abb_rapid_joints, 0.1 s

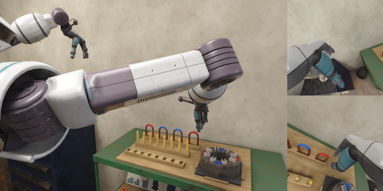R joints -46 118 39 83 79 -36 47, 791 -582 165, 0 0 -100, 96 -28 0, 13, tips 22 34 153, 23 82 155, 9 54 93. L joints 129 41 -81 88 -100 90 -134, 771 180 592, 0 0 -100, -100 0 0, 119, tips 21 14 152, 30 -130 154, 6 -130 154. Torso joints 528. Base. Camera -310 -596 582, 93 30 -20, 30 -95 -3
T_ROB_R: MoveAbsJ [-45.9,118.1,38.7,83.4,78.6,-36.3,46.8], vmax, fine, tool0;
T_ROB_R: g_MoveTo 13.4;
T_ROB_R: Set_thumb [21.6,34.2,153.1];
T_ROB_R: Set_index [23.3,81.8,154.7];
T_ROB_R: Set_middle [8.9,54.2,93.1];
T_ROB_L: MoveAbsJ [129.5,40.6,-81.0,87.7,-100.1,90.0,-133.6], vmax, fine, tool0;
T_ROB_L: g_MoveTo 119.0;
T_ROB_L: Set_thumb [21.5,13.6,151.9];
T_ROB_L: Set_index [29.9,-129.6,153.6];
T_ROB_L: Set_middle [5.8,-130.1,154.5];
Set_torso [527.7];
Set_base [0.0,0.0,0.0];

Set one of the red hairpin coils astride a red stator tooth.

T_ROB_R: MoveAbsJ [-47.4,122.4,38.8,82.4,75.9,-37.7,55.9], vmax, fine, tool0;
T_ROB_R: Set_thumb [21.4,34.4,153.1];
T_ROB_R: Set_middle [8.9,54.2,93.3];
T_ROB_L: MoveAbsJ [129.5,40.6,-80.9,87.9,-100.1,90.0,-133.5], vmax, fine, tool0;
Set_base [0.1,0.0,0.0];
